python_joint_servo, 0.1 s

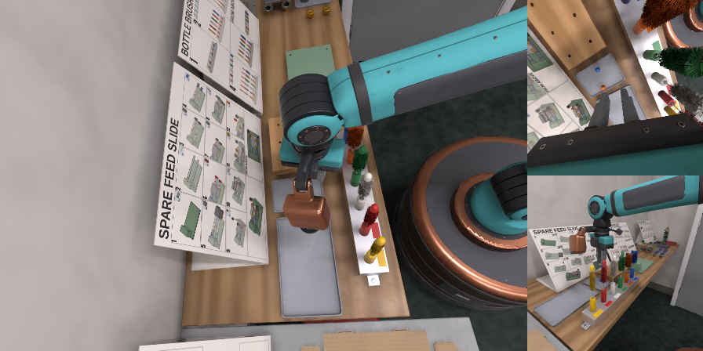R joints 12 -1 103 -1 78 -72, 627 -125 141, 0 -1 -100, -87 50 -1, 21. Camera 709 144 731, 3 -46 -89, -94 29 -18
arm.servo_j([0.214, -0.025, 1.803, -0.010, 1.357, -1.258])
arm.gripper.move(0.021)

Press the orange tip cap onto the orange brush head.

arm.servo_j([0.203, 0.048, 1.825, -0.007, 1.258, -1.248])
